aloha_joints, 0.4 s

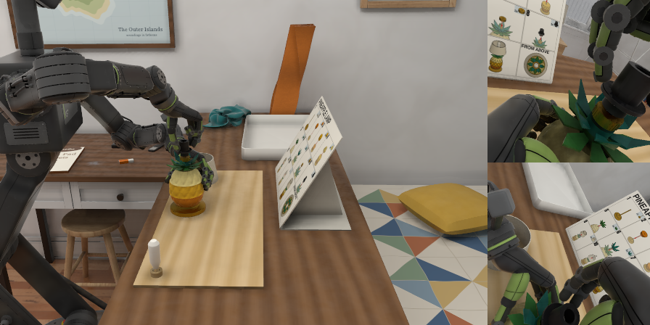R joints 121 55 -120 126 -100 44 -142, 426 -108 209, 1 1 -100, 77 63 1, 35, tips 15 22 124, 24 72 125, 6 71 125, -10 40 66, -22 39 59. L joints 30 18 -51 104 47 -41 61, 427 -105 97, -23 -85 -47, -97 26 0, 92, tips 16 10 124, 22 -95 126, 5 -98 126, -12 -97 122, -28 -93 107. Torso joints 464. Base. Camera 458 -1341 650, 10 92 -38, 99 -11 -1
[0.525, 0.313, -0.898, 1.812, 0.814, -0.720, 1.058, 0.95, 0.016, 0.010, 0.124, 0.022, -0.095, 0.126, 0.005, -0.098, 0.126, -0.012, -0.097, 0.122, -0.028, -0.093, 0.107, 2.119, 0.952, -2.088, 2.200, -1.739, 0.762, -2.479, 0.36, 0.015, 0.022, 0.124, 0.024, 0.072, 0.125, 0.006, 0.071, 0.125, -0.010, 0.040, 0.066, -0.022, 0.039, 0.059, 0.464, 0.000, 0.000, 0.000]

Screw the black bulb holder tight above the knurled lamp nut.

[0.521, 0.312, -0.900, 1.808, 0.810, -0.712, 1.054, 0.80, 0.012, -0.019, 0.128, 0.020, -0.074, 0.126, 0.004, -0.088, 0.126, -0.012, -0.093, 0.123, -0.028, -0.093, 0.108, 2.118, 0.956, -2.090, 2.201, -1.740, 0.761, -2.481, 0.25, 0.015, 0.029, 0.124, 0.023, 0.066, 0.125, 0.006, 0.067, 0.125, -0.010, 0.040, 0.066, -0.021, 0.039, 0.059, 0.464, 0.000, 0.000, 0.000]
